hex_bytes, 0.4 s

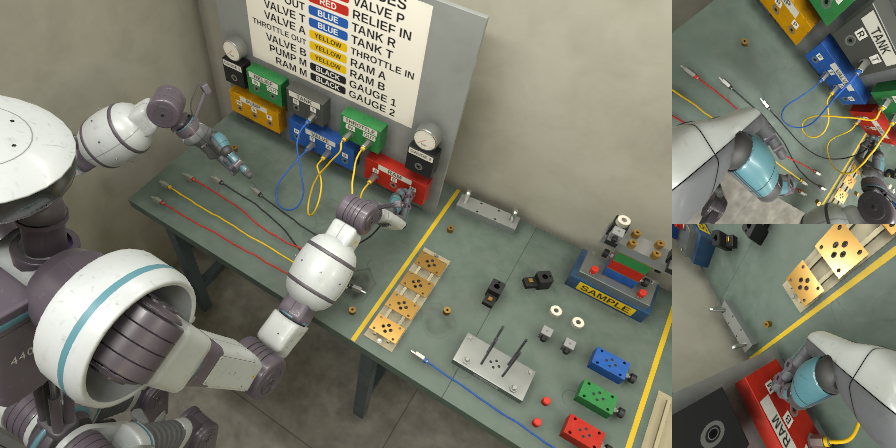R 211 1156 963, 37 11 92, 36 90 -25, 0, tips 23 58 151, 36 61 155, 8 54 149. L -225 1044 942, 74 34 -58, 2 -87 -49, 16, tips 22 -32 153, 23 -83 155, 9 -54 93. Base. Camera 2067, 1 80 59, 100 -2 0

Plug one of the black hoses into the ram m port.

7E77E37ED7FC805807FFF800800800800800800800800800800800800800800800DE4800800800800800800800800800800800800
